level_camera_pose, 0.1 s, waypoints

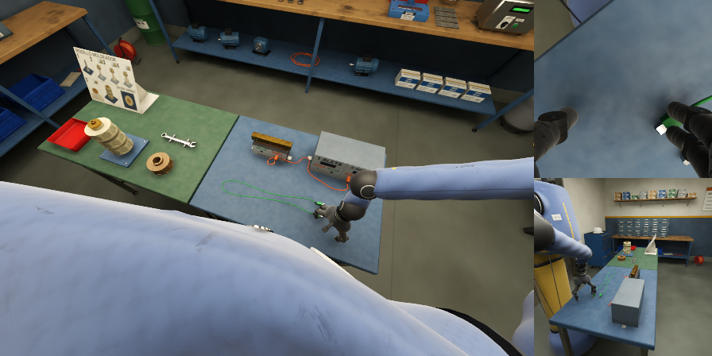R 275 828 173, 0 100 0, -53 0 85, 104, tips 0 -64 177, 15 61 179, -15 64 178. Base. Camera 863, 0 89 45, 100 0 0
R569707293500600500447500585104t500500500i500500500m500500500 B500500500

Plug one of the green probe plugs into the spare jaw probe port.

R569707293500600500447500585105t500500499i500501500
